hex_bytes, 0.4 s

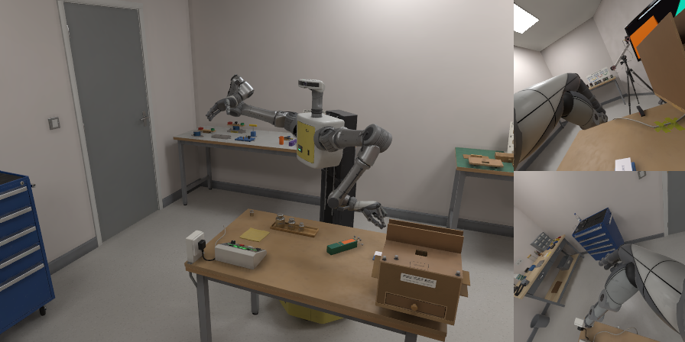R -214 354 2039, -22 46 -86, -90 23 36, 104, tips 9 -10 133, 25 112 135, 7 113 135, -11 113 131. L 553 779 1541, 53 76 -37, -77 61 16, 0, tips 17 -42 135, 19 -54 135, 7 -47 79, -11 -43 71. Base. Camera 962, 0 32 95, 100 1 0

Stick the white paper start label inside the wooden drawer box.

800800800800800800000800800800800800800800800800800800800681BE69768977499B6FF1800800800800800800800800800800800800800800800
